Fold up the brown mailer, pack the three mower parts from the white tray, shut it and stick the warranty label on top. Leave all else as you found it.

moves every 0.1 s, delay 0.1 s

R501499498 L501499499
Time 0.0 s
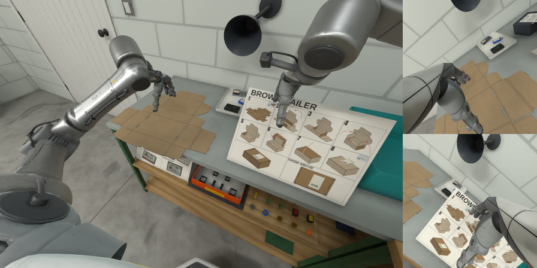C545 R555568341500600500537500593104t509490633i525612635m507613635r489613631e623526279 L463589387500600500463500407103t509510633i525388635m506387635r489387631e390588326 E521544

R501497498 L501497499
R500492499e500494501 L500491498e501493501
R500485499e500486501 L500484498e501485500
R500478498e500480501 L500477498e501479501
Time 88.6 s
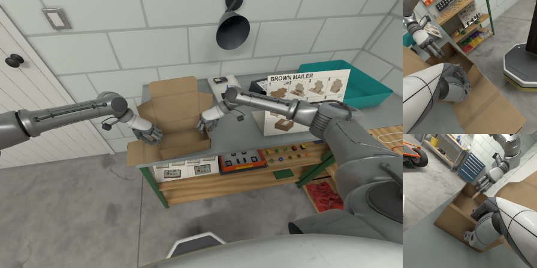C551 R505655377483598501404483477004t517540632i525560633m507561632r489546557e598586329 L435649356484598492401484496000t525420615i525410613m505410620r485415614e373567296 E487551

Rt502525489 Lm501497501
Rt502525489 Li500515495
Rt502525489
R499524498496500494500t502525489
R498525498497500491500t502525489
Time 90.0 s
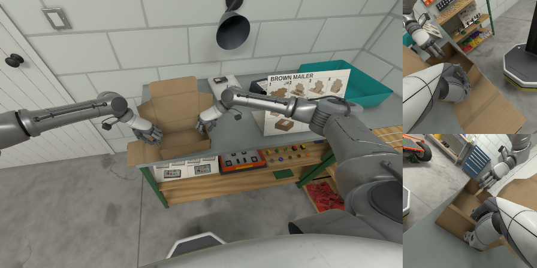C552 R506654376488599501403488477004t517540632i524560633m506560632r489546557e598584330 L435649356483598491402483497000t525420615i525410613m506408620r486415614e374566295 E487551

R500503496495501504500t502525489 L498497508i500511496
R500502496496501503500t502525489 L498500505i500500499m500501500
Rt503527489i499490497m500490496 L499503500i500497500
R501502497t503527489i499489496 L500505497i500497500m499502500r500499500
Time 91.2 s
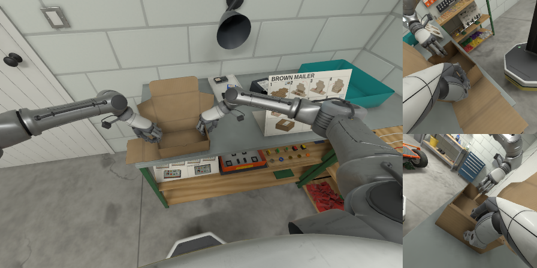C552 R505654374483598498404483478004t517541633i525561634m506561633r489547559e599585327 L435649357485599492401485497000t526417613i524406612m505410620r486416614e374567294 E487551

Rt503526488 Li501509501r498499501
Rt503526488 Li501510501m500499500r498499501
Rt503526488 Li501511501
Rt503526488 Li501512500m500500501
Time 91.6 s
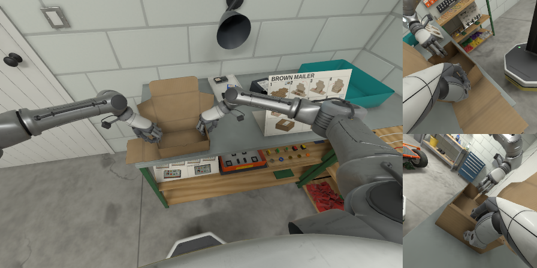C552 R505654375483598498404483478004t517541633i525561634m506561633r489547559e599585327 L435649357485599492401485497000t525419614i524408613m506409619r486415614e374567294 E487551

Rt503526488 Lt501495496i501513500
Rt503526488
Rt503526488 Li501513499
Rt503526488
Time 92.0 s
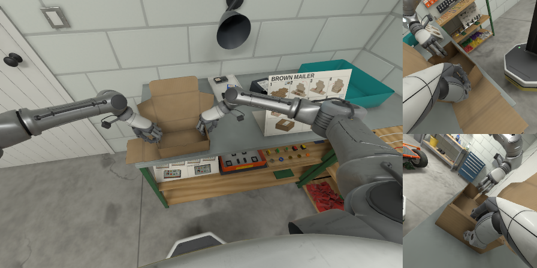C552 R505654375483598498404483478004t517541633i525561634m506561633r489547559e599585327 L435649357485599492401485497000t525421616i525411613m506410620r485415614e374567294 E487551

Rt504526488 Lm499499500
Rt504526488 L499507497499500503500
Rt504526488m499488494 L499501498500500502500
Rt504526488 L499495498502502503500i500508499
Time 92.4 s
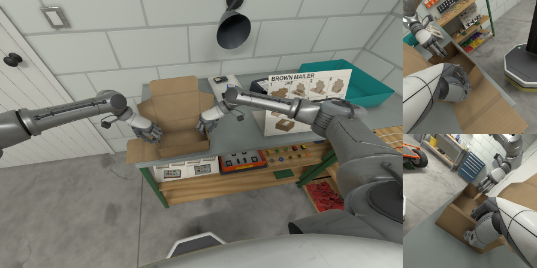C552 R505654374483598498404483478004t517541633i525561634m506561633r489547559e599585327 L435649357486599492401486497000t525421617i526411614m505410620r485415615e374567293 E487551

Rt504526488 L500490498505504505500i500498499
Rt504526488 L499487500508504506500i500496499m501500500r501501500e496486499
Rt504526488 L497487501511503506500i500496499r501501499e493486496
Rt504526488i497487495 L497491501509501503500e495492497
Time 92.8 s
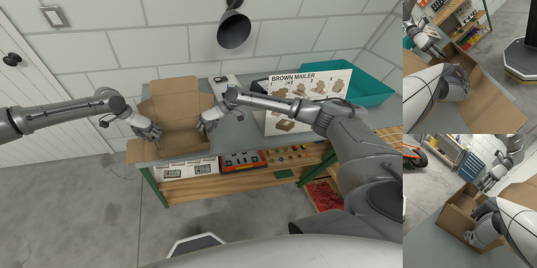C552 R505654374483598498404483478004t517541633i525561634m505561633r489547559e599585327 L434644358479598503402479500000t526418614i526405614m505409620r485415615e371562292 E487551

Rt504526488 L498496500504500501500i500499500
Rt504526488 Lt501497496
Rt504526488 Lt501497497i500499500
Rt504526488 Lt501497497
Rt504526488
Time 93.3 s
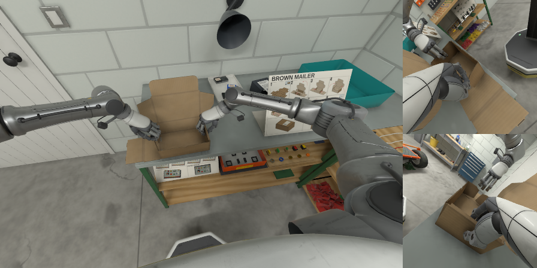C552 R506654374483598498404483478004t517541633i524561634m505561633r489547559e600585327 L433644358478597507402478499000t526416612i526402613m506409620r485416614e371561291 E487551

Rt504526488 Li500501500
Rt504526488 L500499498
Rt504526488
Rt504526488
Rt504526488 Lt501497498
Rt504526488
Rt504526488 L500502499
Rt503526488 L501507499501501500500i500502500
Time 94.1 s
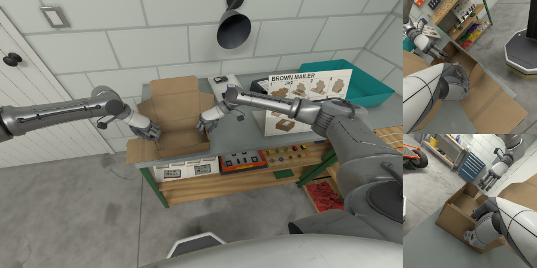C552 R506654374483598498404483478004t517541633i524561634m505561633r489547559e599585327 L433644358478597507402478499000t526415612i526402613m506409620r485416614e370561291 E487551

Rt503526488 L502511500502501500500
Rt503526488 L502510501
Rt503526488 L500508502
Rt503526488 L499508503i500503500
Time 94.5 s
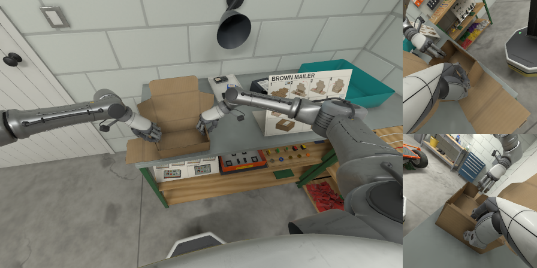C552 R506654374483598498404483478004t517541633i524561634m505561633r489547559e599585327 L434647359478597509402478500000t526415612i525403612m506409620r485416614e371563291 E487551

Rt503526488 L499508502499500501500i500504501
Rt503526488 L499507501495500501500t500498498i500505501
Rt503526488 L499505499492500500500
Rt503526488 L500504498490500499500t501498497i501503501
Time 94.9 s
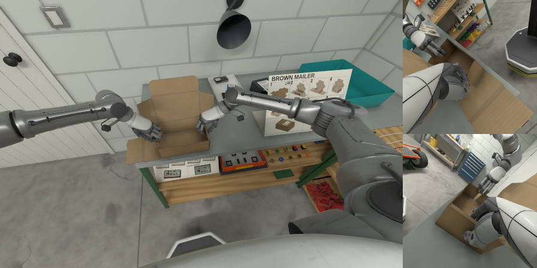C552 R506654374483598498404483478004t517541633i524561634m505561633r489547559e599585327 L434649360479598504402479500000t526416613i525404613m506409620r486416614e374565294 E487551

Rt503526488 L500505497489500499500i501500500
Rt503526488 L500506497488500499500t501498497i501499500r500499501
Rt503526488 L500506497489500499500
Rt503526488i498487494 Li501499501r499499502
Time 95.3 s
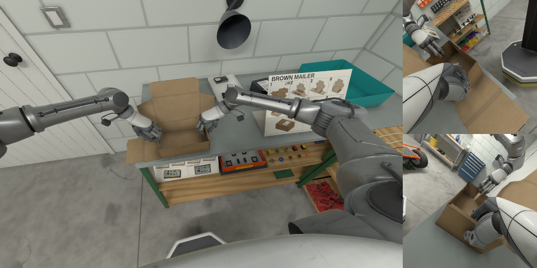C552 R506654374483598498404483478004t517541633i524561634m505561633r489547559e599585327 L434649359483598490401484503000t526416612i525403612m506409620r487416613e378567297 E487551

Rt503526488
Rt503526488 Li501501501
Rt503526489 Li501503501
Rt503526489 L499506498499500503500i501504501
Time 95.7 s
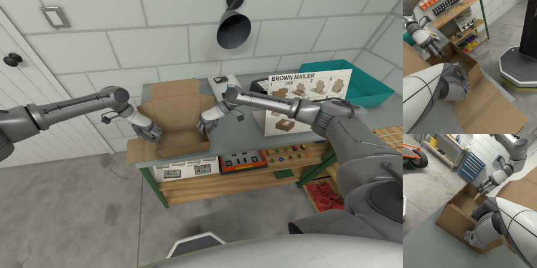C552 R506654374483598498404483478004t517541633i524561634m505561633r489547559e599585327 L434649359485598488401485504000t526416612i525404613m505410620r486416614e378567297 E487551

Rt503526489 L499506498503500504500i500501501r498499502
Rt503526488 L498506498505499504500i500499501m499499500
Rt503526488 Lt501497497i500500501
R501504499499501501500t503526488 L499507499500500503500i501502501
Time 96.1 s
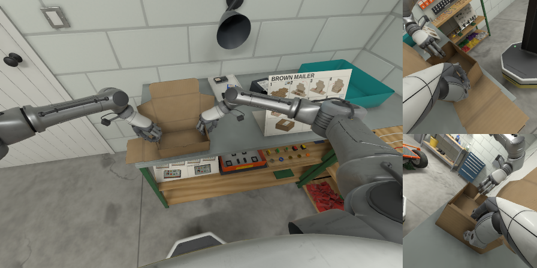C552 R506654374483598498404483478004t517541633i524561634m505561633r489547559e599585328 L434649359483598493401484502000t526417612i525404613m505409620r486415615e376567296 E487551

R501507498498503504500t502526488 Li501503501
R501510497497504506500t502526488 Li501504501m501500500r498501500
R501513497497503505500t503527489 Li501506501
R500517497498502502500t503528487i499490496m501490495 Li501507501
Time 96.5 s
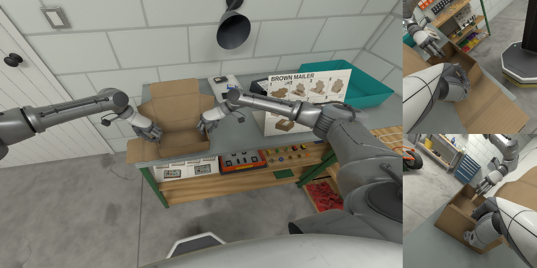C552 R505654375476597498405476482004t517540633i524560634m505560633r489548561e600588326 L434649360483598493401483503000t526417613i525406613m505409620r485415614e376567297 E487551

R500520497498502499500t503528487 Li501508500
R500522497497501497500t503528487 Li501510500
Rt503528488 Li500507500
Rt503527488 Lt501496496i500500501
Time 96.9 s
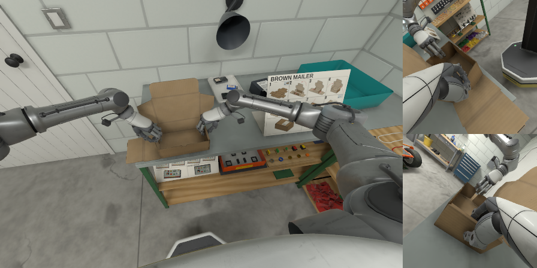C551 R505655376478598500404478482004t517540633i524560634m507561633r489548561e600587327 L434649360483598493401483503000t525419614i525408613m505409620r485416614e377567298 E487551

R500521497496501500500t503527488 Lt501495496i500498501r500500501
Rt503527488 Li501498501
Rt503527488 Li501500501m500501500
Rt503527488 Lr499499501
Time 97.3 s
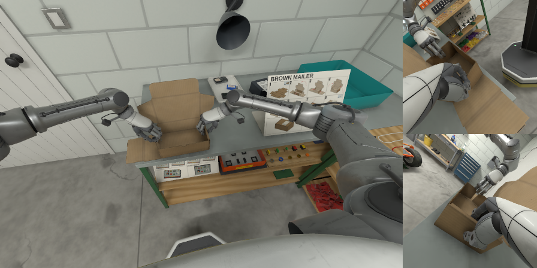C551 R505655376478597500404478482004t517540632i524560634m507561633r489548561e600587327 L434649361483598493401483503000t526418614i524406613m505409620r486416614e377567298 E487551

Rt503527488 Li501502501
R500519497t502518493i499493497m499493497r500499500 L501506500i501503501
R500514497t500504499i500498500m500498500r500500501 L505505501i502505501
R500508497t500499500i500501500m500501500 L509502502i502506500
R500502497 L510494502500500503500t501496496i502507500e505492506
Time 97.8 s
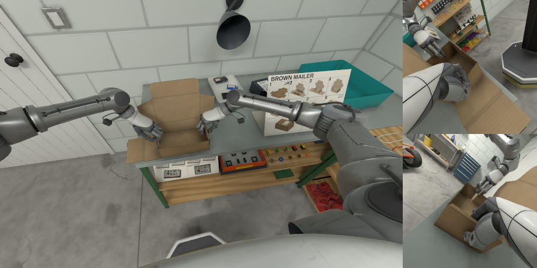C552 R505655375478598499404478482007t517538633i524561634m507561634r489548561e601587326 L436649360483598493401483503000t525418614i525407613m505409620r486415615e378567298 E487551

R500497497i500501500 L507485501501499502500t501496496i501505500e501487504
R500497497t500500499i500501500m500501500 L501472499503497500500i499500500e491483495
R500497497t500498500i500504500m500504500r500500499 L493466496504494497500i499499500r501500499e484482489
R500496497t499492500i500509500m500510500r500498503 L484471494504490493500i500499500
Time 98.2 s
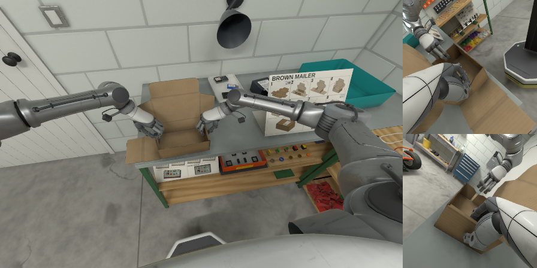C552 R505654373478597497404478483011t516537633i524563634m507564634r489548561e601586324 L436639359484599496401484498000t526418613i525405613m505409620r485415615e373560294 E487551

R499492498500500498500t498488501i501513501m500512501r500497506 L480478494504487490500i500499500
R497477499501500493500t498487501i501514501m500513501r500497507 L478482494504487490500i500499500
R494465498502502489500t498490501i501510501m500510501r500498506e498467514 L481485495503488491500
R490467497502507489500r500499504 L489491496502493494500t501497497
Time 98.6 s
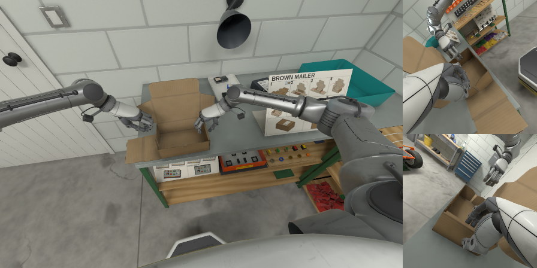C552 R504643373489599499402489485042t514522634i525580635m507580635r489544569e602578328 L428631358499600500403499477000t526416612i525403613m505409620r486415614e363557282 E487551

R486477497501512491500i500503500
R484489497500515494500
R482497497500517496500r500500501
R480500497500518497500 Lt501497498
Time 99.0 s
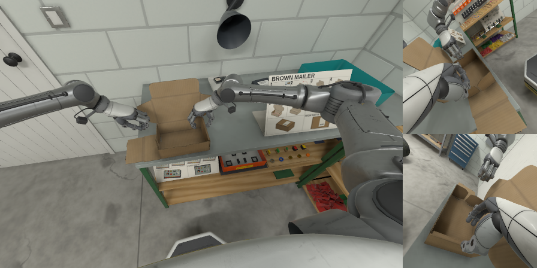C552 R498639372497600500400497505046t514520634i525582635m507581635r489544571e600573331 L428631358500600500403500477000t526416612i525402613m505409620r486415614e362557281 E487551

R480502496500518498500
R481508496500518499500
R483519496501518499500
R485534496501518500500
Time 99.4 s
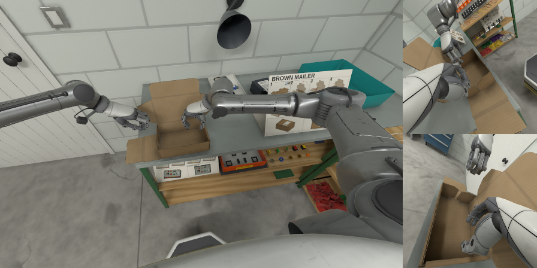C552 R490643372501600500405500531046t514520634i525582635m507581635r489544571e595581331 L428631358500600500403500477000t526415612i525402613m505409620r486415614e362557281 E487551

R489543497500517500500
R494541497500511500500
R498535498501506500500
R500530499
